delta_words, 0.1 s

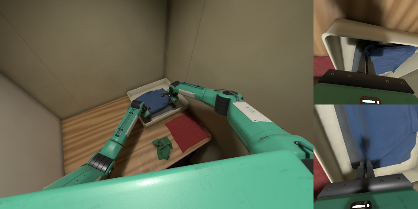R 112 777 641, -10 98 18, -49 -20 85, 7. L -66 772 526, 26 89 38, -53 -20 82, 5. Base. Head -9 52. Camera 844, 0 79 62, 100 0 0

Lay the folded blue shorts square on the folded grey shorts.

R right 4 down 8 near 8 tipnear 3 tipright 2 close 1 L right 5 down 9 near 9 tipnear 3 tipright 2 close 5 B500500500 E501501
